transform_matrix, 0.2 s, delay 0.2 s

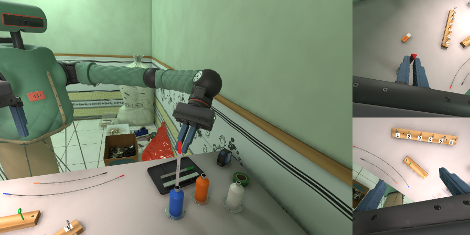R 588 -437 286, 0 0 -100, 0 -100 0, 110. L 934 -219 235, -13 -69 -71, -98 17 1, 9. Camera 1034 -612 499, -27 88 -40, 95 32 6
right matrix: 1.000 0.002 -0.002 0.588 0.002 -1.000 0.002 -0.437 -0.002 -0.002 -1.000 0.286; gripper: 0.110
left matrix: -0.113 -0.985 -0.132 0.934 -0.703 0.173 -0.690 -0.219 0.702 0.015 -0.712 0.235; gripper: 0.009

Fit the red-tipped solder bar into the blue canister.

right matrix: 1.000 0.002 -0.001 0.588 0.002 -1.000 0.001 -0.437 -0.001 -0.001 -1.000 0.285
left matrix: -0.113 -0.985 -0.132 0.934 -0.703 0.173 -0.690 -0.219 0.702 0.015 -0.712 0.224; gripper: 0.000
